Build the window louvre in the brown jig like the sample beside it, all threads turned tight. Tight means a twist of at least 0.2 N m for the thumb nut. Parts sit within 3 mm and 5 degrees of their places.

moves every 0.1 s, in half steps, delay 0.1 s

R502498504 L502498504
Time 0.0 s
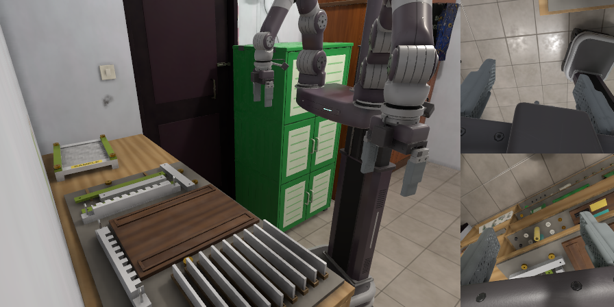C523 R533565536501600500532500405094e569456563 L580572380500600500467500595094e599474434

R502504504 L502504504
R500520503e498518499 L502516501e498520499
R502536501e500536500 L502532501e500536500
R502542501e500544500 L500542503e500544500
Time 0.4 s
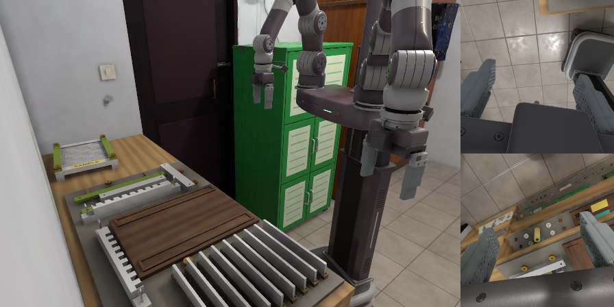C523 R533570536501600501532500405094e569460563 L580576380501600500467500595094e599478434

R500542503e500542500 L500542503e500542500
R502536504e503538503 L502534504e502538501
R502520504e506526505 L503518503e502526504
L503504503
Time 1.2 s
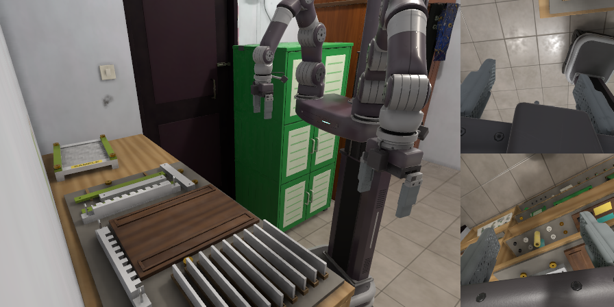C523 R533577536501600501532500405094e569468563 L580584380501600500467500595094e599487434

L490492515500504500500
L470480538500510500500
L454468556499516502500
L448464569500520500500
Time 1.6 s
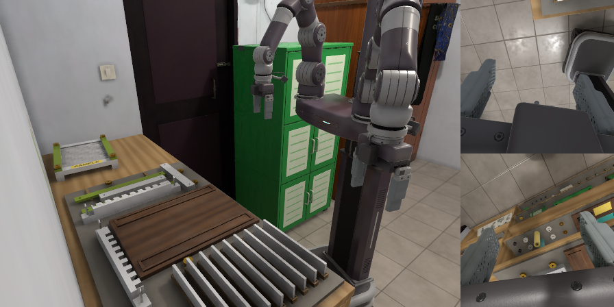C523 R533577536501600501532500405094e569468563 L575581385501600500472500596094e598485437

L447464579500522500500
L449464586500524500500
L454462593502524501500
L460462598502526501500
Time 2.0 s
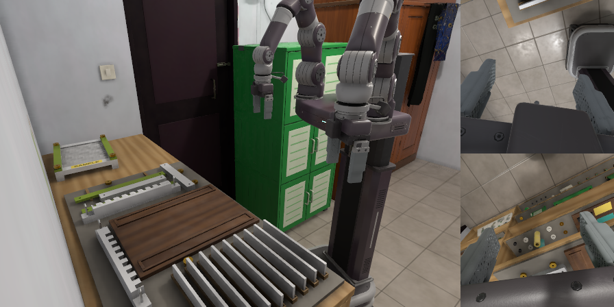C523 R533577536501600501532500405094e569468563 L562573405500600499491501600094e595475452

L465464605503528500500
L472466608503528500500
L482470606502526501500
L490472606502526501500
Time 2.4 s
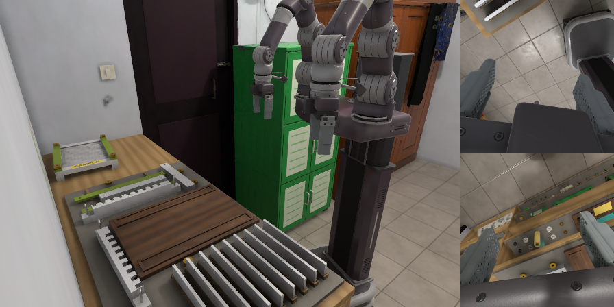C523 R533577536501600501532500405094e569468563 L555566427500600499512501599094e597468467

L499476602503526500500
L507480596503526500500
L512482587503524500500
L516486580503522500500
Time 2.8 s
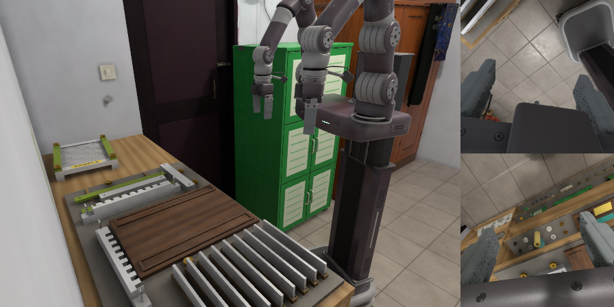C523 R533577537501600501532500405094e569468563 L555562445500600499529501596094e602465476

L519490572503522500500
L521492564503520500500
L517492544503512500500
L510496519
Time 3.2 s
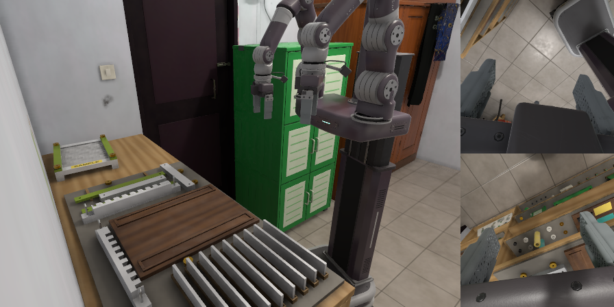C523 R533577537501600501532500405094e569468563 L559559461500600499543501590094e611462484

L503500505501502498500
L500500500
hold
B501500503
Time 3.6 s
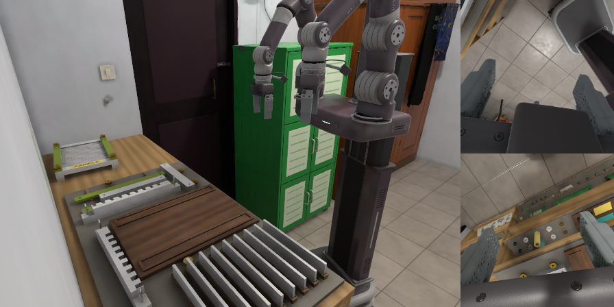C523 R533577536501600501532500405094e569468563 L559559461500600500544500590094e611462484

B502499511
B504498522
B507498533
B510497544
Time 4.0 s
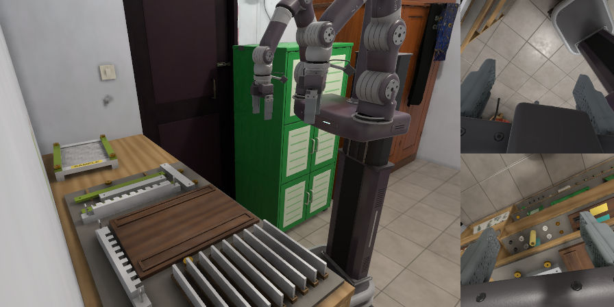C523 R532577533501600500537500407094e567468561 L562559459500600500540500592094e612462484

B512496554
B513496562
B514496567
B515495572
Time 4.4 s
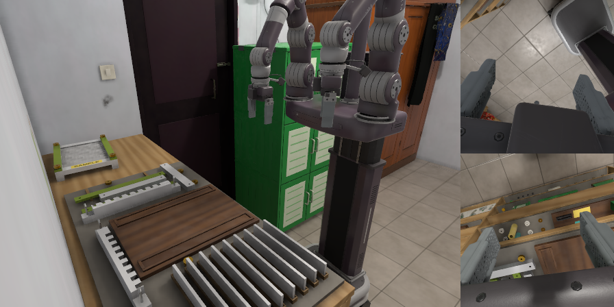C523 R528577515501600501555500416094e557468549 L572559448500600500521500598094e617462483

B516495575
B516495576
B516495576
B515496572
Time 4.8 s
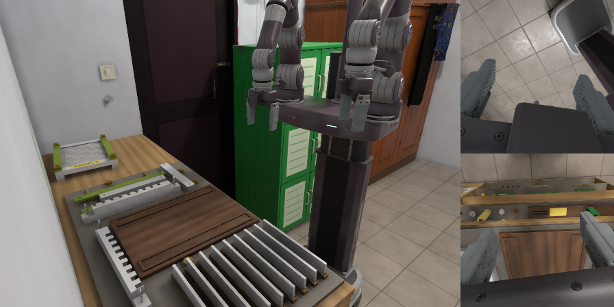C523 R528577493501600501573500431094e548468534 L587559439500600500497500600094e622462484

B514496567
B513496562
B512496555
B509497545
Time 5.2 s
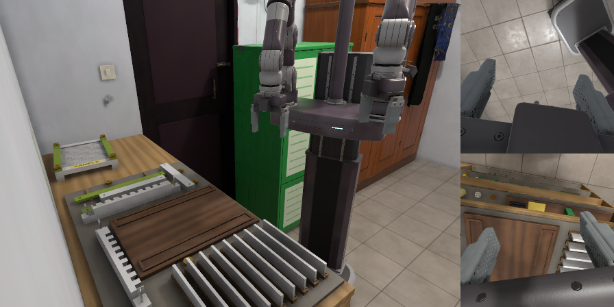C523 R533577476500600501584500446094e545468520 L600559434500600500478500598094e626462485

B507497534
B505498523
B503499512
B501499507
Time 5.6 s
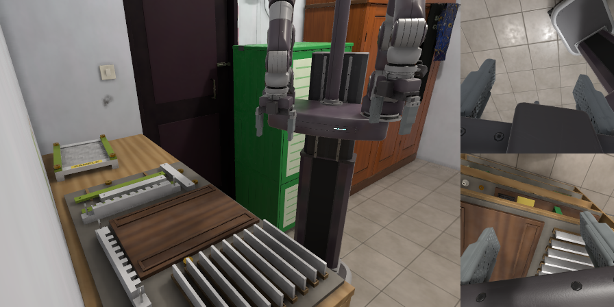C523 R535577470500600501588500453094e544468514 L606559433500600500471500596094e628462486

B501498512
B503495524
B504492536
B506490547
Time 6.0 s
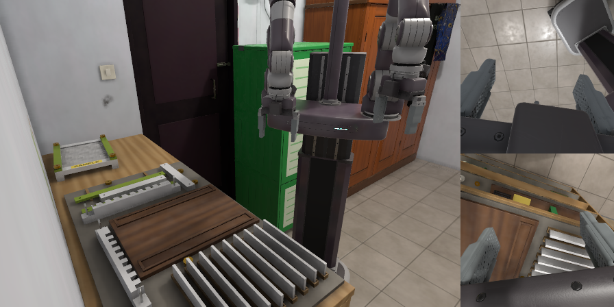C523 R538577466500600501591500459094e543468510 L611559434500600500464500593094e629462488

B507488557
B508486564
B509486570
B510485573
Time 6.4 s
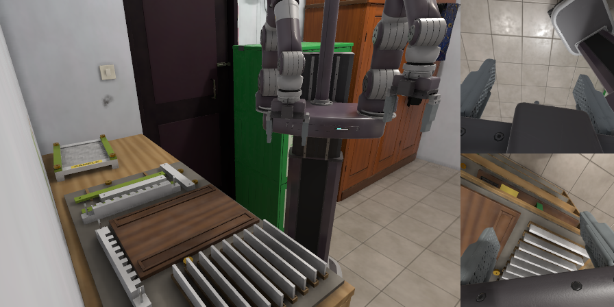C523 R544577455500600501598500478094e541468499 L622559438500600500447500585094e630462494

B510485575
B509485575
B509485572
B508486567
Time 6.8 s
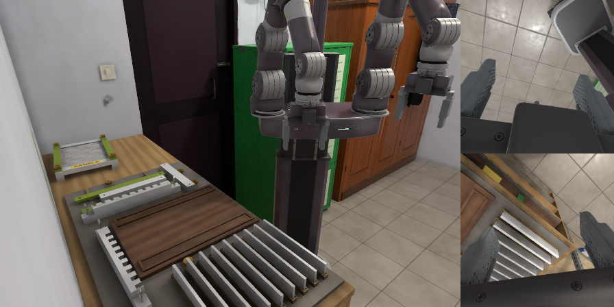C523 R555577443500600501600500501094e541468486 L635559444500600500429500570094e629462501

B508487560
B507489552
B505491542
B503494531
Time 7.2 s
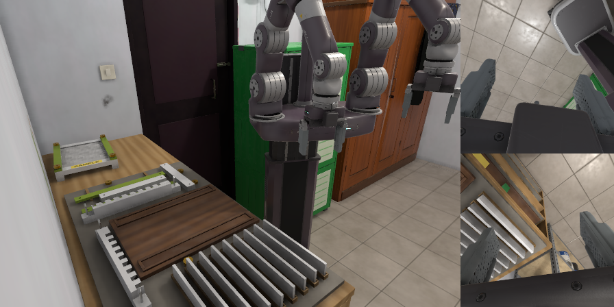C523 R563577437500600501599500517094e543468477 L642559451500600500418500558094e628462506

B502496519
B501498508
B500496510
B499490524
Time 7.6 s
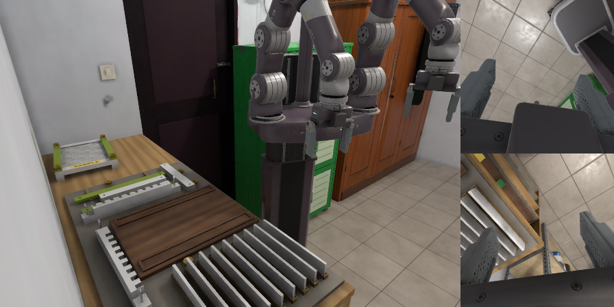C523 R566577436500600501598500521094e544468475 L644560453500600500416500554094e627462508

B499484540
B500478553
B500474562
B499472566
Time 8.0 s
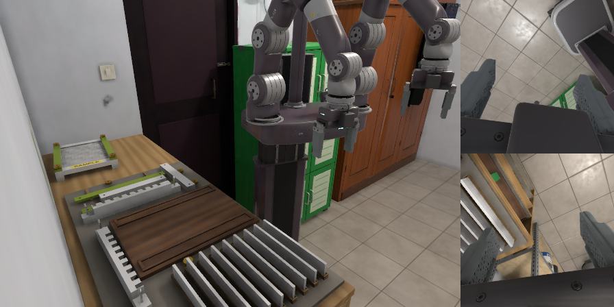C523 R571577434499600501593500536094e543468469 L645559463500600500409500541094e619462514

B499473566
B500475562
B500478554
B499483542
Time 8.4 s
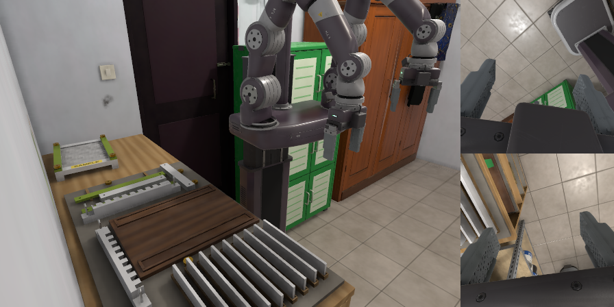C523 R576577432499600501585500553094e542468461 L643559475500600500403500523094e609462520

B499489526
B500496511
hold
hold
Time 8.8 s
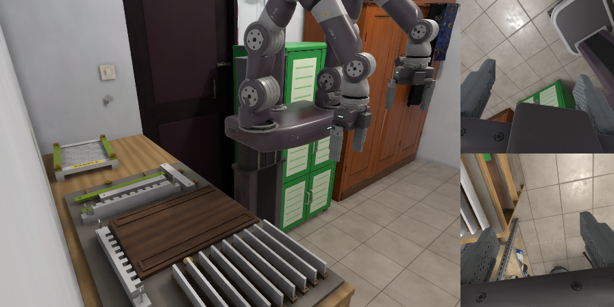C523 R578577432499600501582500557094e543468459 L643559478500600500402500518094e607462521

hold
hold
hold
hold
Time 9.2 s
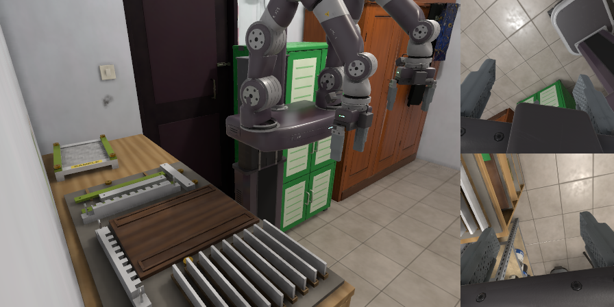C523 R578577432499600501582500557094e543468460 L643559478500600500402500518094e607462521

hold
hold
R481504486500514500460
R457508468500530500460
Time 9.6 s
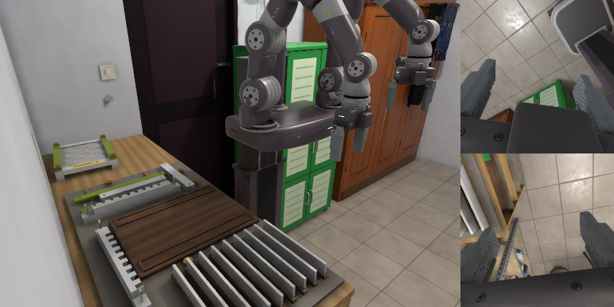C523 R576578430499600501585500553073e542468459 L643559478500600500402500518094e607462521

R436512452500544500477
R421516442500552500500
R411518441499556502500
R407518446499558502500
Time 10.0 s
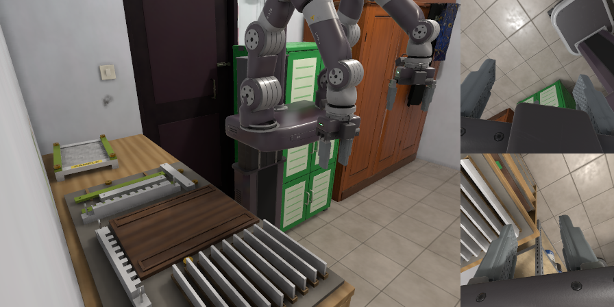C523 R561581419500600502598499519050e537469453 L643559478500600500402500518094e607462521

R405516454499556502500
R401516462497554503500
R397516469497552503500
R393516476499552502500
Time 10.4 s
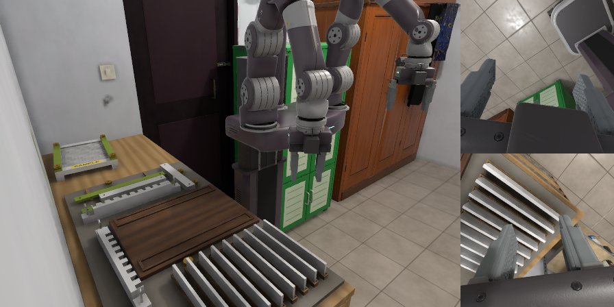C523 R540585410501600501597499478050e530470447 L643559478500600500402500518094e607462521

R394514482499550502500
R394514488499550504500
R392516493499554504500
R391518501499556502500
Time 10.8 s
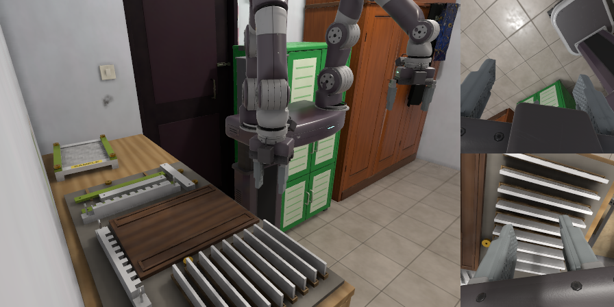C523 R517589406501600501581500442050e520472442 L643559478500600500402500518094e607462521

R394518509500558503500
R395518514500560503500
R393518513500560503500
R393518510500562503500
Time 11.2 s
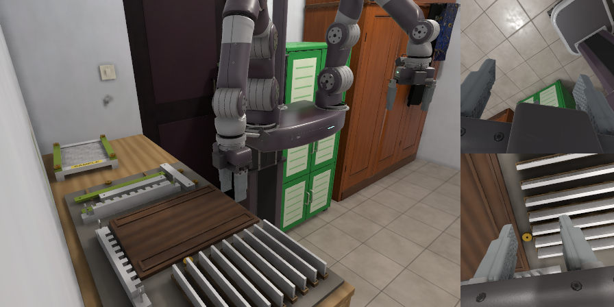C523 R497593408502600501553500415050e510475440 L643559478500600500402500518094e607462521

R394518503500562503500
R395518496500560503500
R396518489500560503500
R397518482499560504500
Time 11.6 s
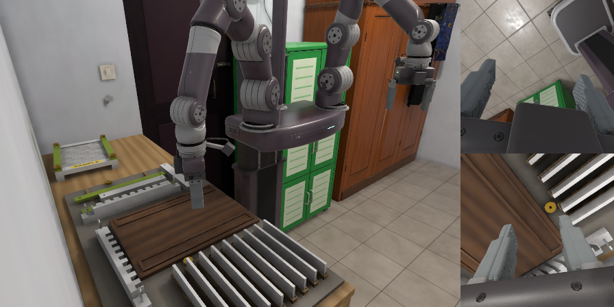C523 R471597407502600501504500400050e493482437 L643559478500600500402500518094e607462521

R396518479500560503500
R398518477500560503500
R398516477500558503500
R396516479500558503500
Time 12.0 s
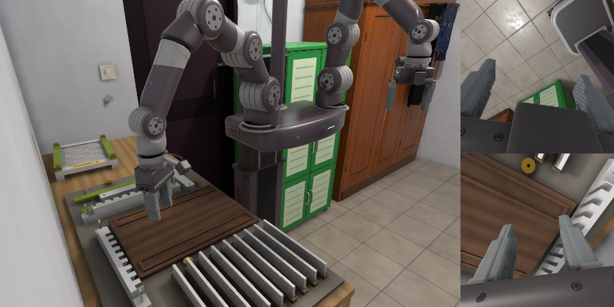C523 R449602401502600501460501408050e480492433 L643559478500600500402500518094e607462521

R396518479499558504500
R404518480499556504500
R422512483499546502500
R442508487499534502500
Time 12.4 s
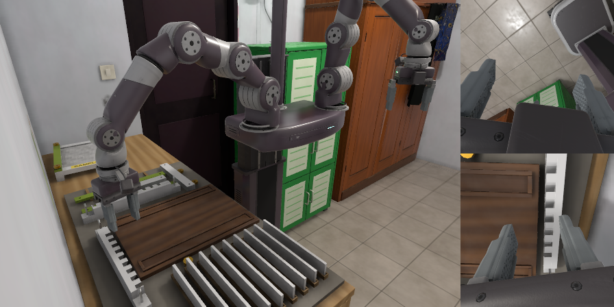C523 R430605397501600501429501429050e471502431 L643559478500600500402500518094e607462521

R468504494499520504500
hold
R502496501499500502500
hold
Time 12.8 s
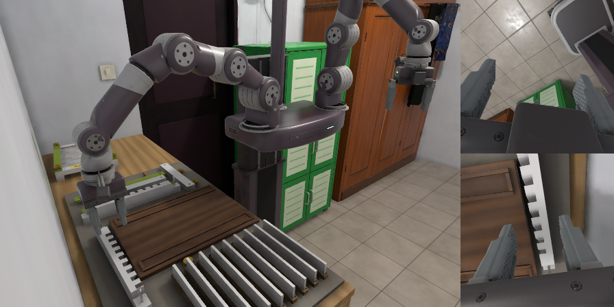C523 R424606396500600500421500438050e467508431 L643559478500600500402500518094e607462521

hold
hold
hold
hold
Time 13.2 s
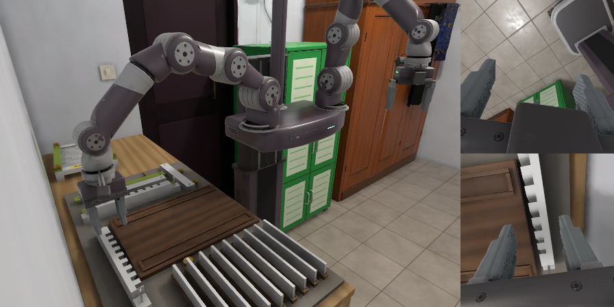C523 R424606396500600500421500438050e467508431 L643559478500600500402500518094e607462521

R502496501
hold
hold
hold
R500524503
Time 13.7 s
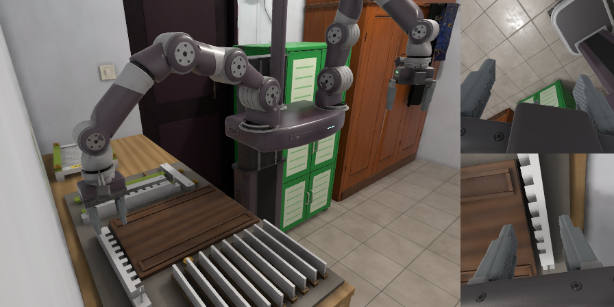C523 R424606396500600500421500438050e467508431 L643559478500600500402500518094e607462521

R498552506500502500500
R495578509
R495592509498502499500
R498584506
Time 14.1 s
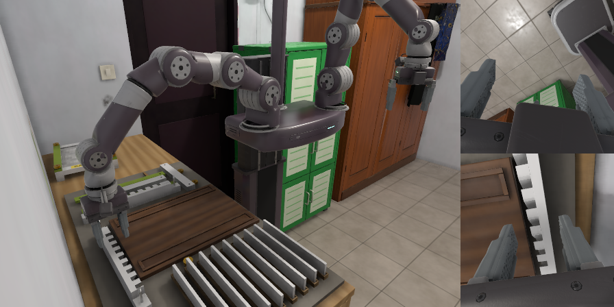C523 R423622397502600500421501439050e463519429 L643559478500600500402500518094e607462521

R500564503
R502546501
R503534503
R502518501
